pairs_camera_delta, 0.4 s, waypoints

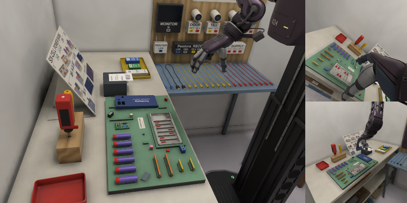R 181 -102 727, -6 83 55, -99 2 -14, 81, tips 13 -11 103, 20 89 104, 5 90 105, -9 34 56, -18 33 50. Base. Camera 603, 7 -83 -55

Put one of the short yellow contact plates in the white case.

position x=+0 y=-3 z=+2 rotation rx=-0.2 ry=+0.0 rz=+0.0 thumb thumb_x=+0 thumb_y=+0 thumb_z=+0 index index_x=+0 index_y=+0 index_z=+0 middle middle_x=+0 middle_y=+0 middle_z=+0 ring ring_x=+0 ring_y=+0 ring_z=+0 little little_x=+0 little_y=+0 little_z=+0 | base forward=+0 left=+24 turn_left=+0.8
